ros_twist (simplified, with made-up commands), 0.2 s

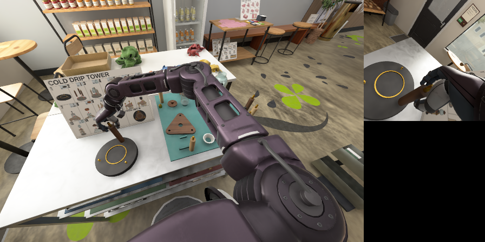R 530 92 959, 0 0 -100, 22 98 0, 32, tips 12 17 104, 20 62 105, 5 61 106, -8 34 55, -18 33 49. Base. Head -28 52. Camera 119 -37 1391, 55 -29 -78, -46 -89 0

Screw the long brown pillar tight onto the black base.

twist: {linear: {x: -0.001, y: -0.004, z: -0.002}, angular: {x: -0.01, y: -0.01, z: 1.65}}
gripper: {position: 0.030}
thumb: {thumb_x: 0.003, thumb_y: 0.016, thumb_z: 0.000}
index: {index_x: 0.000, index_y: -0.019, index_z: 0.000}
middle: {middle_x: 0.000, middle_y: -0.015, middle_z: 0.000}
ring: {ring_x: 0.000, ring_y: 0.000, ring_z: 0.000}
little: {little_x: 0.000, little_y: 0.000, little_z: 0.000}
cmd_vel: {linear: {x: 0.000, y: 0.000}, angular: {z: 0.00}}
head: {pan: 0.00, tilt: 0.00}
